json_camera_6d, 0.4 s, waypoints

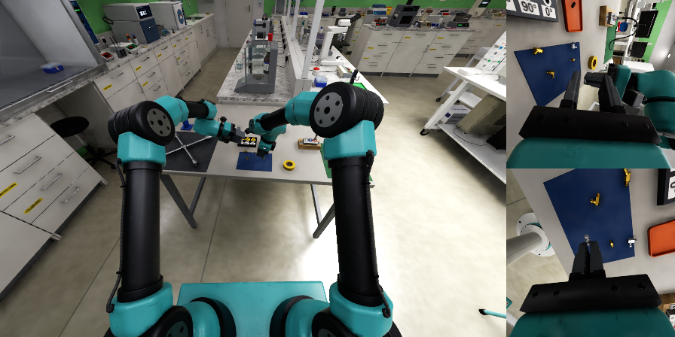R 37 -76 863, -29 59 75, 20 -73 65, 4. L -63 -158 859, 88 23 42, 47 -43 -77, 32. Camera 1500, 0 -68 -74
{"right": {"position": [0.037, -0.076, 0.863], "rotation": [-0.937, -0.336, -0.091, 0.200, -0.733, 0.651], "gripper": 0.004}, "left": {"position": [-0.063, -0.158, 0.859], "rotation": [-0.005, -0.873, 0.488, 0.474, -0.431, -0.767], "gripper": 0.032}}

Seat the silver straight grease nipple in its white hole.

{"right": {"position": [0.029, -0.094, 0.855], "rotation": [-0.699, -0.714, 0.028, 0.561, -0.524, 0.641], "gripper": 0.000}, "left": {"position": [-0.025, -0.151, 0.866], "rotation": [0.001, -0.878, 0.479, 0.470, -0.423, -0.775], "gripper": 0.032}}
